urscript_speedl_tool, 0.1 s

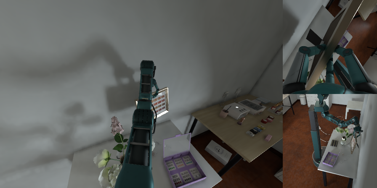R 90 357 562, 41 91 5, 48 -17 -86, 4, tips 0 -19 151, 5 3 151, -5 3 151. Base. Head -34 31. Camera 856, 0 52 85, 100 0 0

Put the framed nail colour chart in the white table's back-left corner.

speedl(in_tool([-0.077, -0.004, -0.219, -0.10, -0.07, 0.56]), a=5)
rq_move(215)
set_thumb([0.000, 0.000, 0.000])
set_index([0.000, 0.000, 0.000])
set_middle([0.000, 0.000, 0.000])
set_base([0.000, 0.000, 0.00])
set_head([0.00, 0.00])
